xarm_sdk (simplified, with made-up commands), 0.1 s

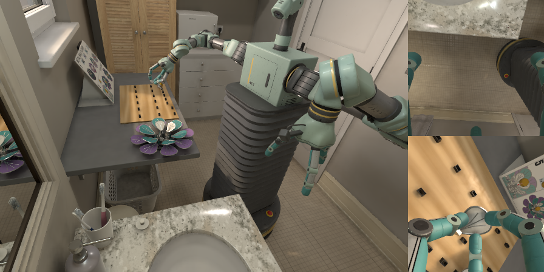R 451 -471 156, 63 -14 -77, 18 -93 33, 26, tips 0 -20 145, 19 10 146, -19 10 146. L 373 476 276, 0 0 -100, 40 -91 0, 142, tips 0 82 147, 71 -41 147, -71 -41 147. Base. Camera 819 707 645, -44 -69 -58, -87 48 9
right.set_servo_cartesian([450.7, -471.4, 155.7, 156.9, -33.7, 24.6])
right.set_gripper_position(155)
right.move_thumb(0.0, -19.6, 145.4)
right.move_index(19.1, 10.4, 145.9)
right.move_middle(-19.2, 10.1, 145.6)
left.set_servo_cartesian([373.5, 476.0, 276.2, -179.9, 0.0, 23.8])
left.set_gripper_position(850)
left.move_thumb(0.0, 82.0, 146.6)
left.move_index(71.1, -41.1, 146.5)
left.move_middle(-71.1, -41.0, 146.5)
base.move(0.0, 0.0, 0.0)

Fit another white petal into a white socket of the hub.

right.set_servo_cartesian([521.1, -398.3, 155.7, 164.8, -23.8, 18.7])
right.set_gripper_position(66)
right.move_thumb(0.0, -13.2, 142.5)
right.move_index(8.1, 4.9, 140.9)
right.move_middle(-8.2, 4.7, 140.6)
left.set_servo_cartesian([373.1, 476.1, 275.9, -180.0, 0.0, 23.8])
base.move(-0.1, -0.1, 0.0)
